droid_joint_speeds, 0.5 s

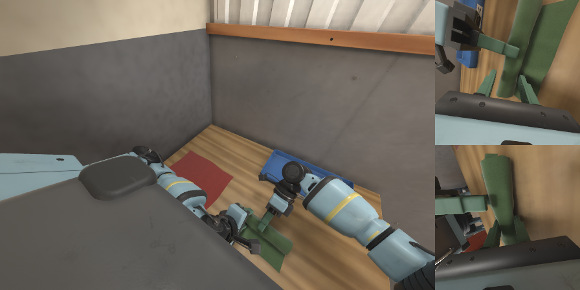R joints 87 2 -88 62 107 -96 -28, 388 34 28, -66 10 -75, 75 -1 -66, 28. L joints 68 38 -96 138 -3 -89 4, 364 86 48, 70 -19 -69, -71 0 -71, 47. Torso joints 449. Base. Camera 155 50 568, 58 44 -69, 60 -80 0

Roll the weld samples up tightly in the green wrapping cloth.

[0.16, 0.25, -0.20, 0.95, -0.67, 0.48, 0.64, 0.99, 0.01, 0.22, 0.78, -0.05, 1.47, 0.08, -0.42, 0.57, -0.002, 0.000, 0.000, 0.000]
